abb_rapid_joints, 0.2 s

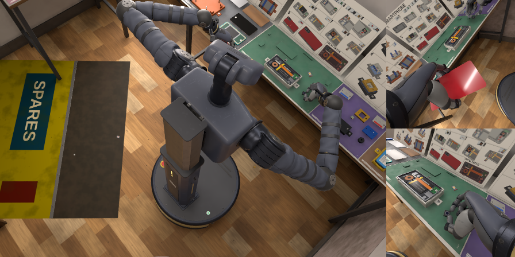R joints 37 43 -39 104 64 -62 28, 543 -134 831, -14 41 -90, 94 33 0, 4, tips 17 33 106, 18 60 108, 6 44 66, -10 42 59, -22 41 53. L joints 46 93 -51 137 83 -51 21, 370 270 897, -12 -9 -99, -87 48 7, 64, tips 15 -5 124, 24 -87 125, 6 -82 125, -10 -43 56, -22 -41 51. Torso joints 615. Base. Camera -400 -314 2164, 29 27 -92, 74 -67 4
T_ROB_R: MoveAbsJ [37.4,42.8,-38.8,104.3,64.0,-62.5,28.4], vmax, fine, tool0;
T_ROB_R: g_MoveTo 3.9;
T_ROB_R: Set_thumb [17.3,32.8,106.4];
T_ROB_R: Set_index [18.4,59.7,108.2];
T_ROB_R: Set_middle [6.3,43.6,66.4];
T_ROB_R: Set_ring [-10.0,41.5,59.0];
T_ROB_R: Set_little [-21.6,41.0,53.2];
T_ROB_L: MoveAbsJ [45.6,92.8,-51.4,137.1,83.5,-50.9,20.7], vmax, fine, tool0;
T_ROB_L: g_MoveTo 64.5;
T_ROB_L: Set_thumb [15.2,-5.3,124.2];
T_ROB_L: Set_index [24.2,-87.5,125.1];
T_ROB_L: Set_middle [6.1,-82.1,124.9];
T_ROB_L: Set_ring [-10.4,-42.6,55.7];
T_ROB_L: Set_little [-22.0,-41.5,50.8];
Set_torso [615.1];
Set_base [0.0,0.0,0.0];

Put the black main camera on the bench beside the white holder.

T_ROB_R: MoveAbsJ [36.7,41.7,-39.4,101.7,63.3,-60.5,26.5], vmax, fine, tool0;
T_ROB_R: g_MoveTo 0.0;
T_ROB_R: Set_thumb [17.5,35.0,105.1];
T_ROB_R: Set_index [18.4,56.4,106.6];
T_ROB_R: Set_middle [6.2,43.6,66.3];
T_ROB_R: Set_ring [-10.4,41.0,59.7];
T_ROB_R: Set_little [-21.2,41.0,53.0];
T_ROB_L: MoveAbsJ [45.6,92.9,-51.4,137.1,83.5,-50.8,20.6], vmax, fine, tool0;
T_ROB_L: g_MoveTo 49.8;
T_ROB_L: Set_thumb [16.5,-15.5,124.2];
T_ROB_L: Set_index [23.5,-80.3,125.3];
T_ROB_L: Set_ring [-10.6,-42.9,55.5];
T_ROB_L: Set_little [-21.6,-41.4,50.7];
